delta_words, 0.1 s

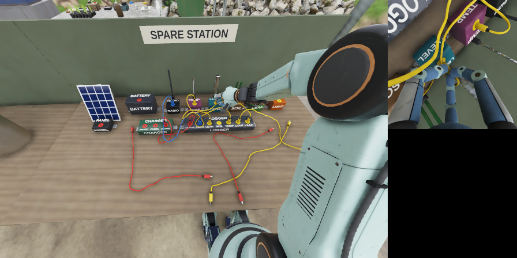R 132 480 553, -45 63 63, -31 -77 55, 6, tips 0 -18 146, 4 1 141, -12 1 144. Base. Head -3 54. Camera 582, 0 81 58, 100 0 0

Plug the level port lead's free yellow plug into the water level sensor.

R right 1 down 12 near 2 tipaway 0 open 1t500500500i483495488m514499494 B500500500 E500499
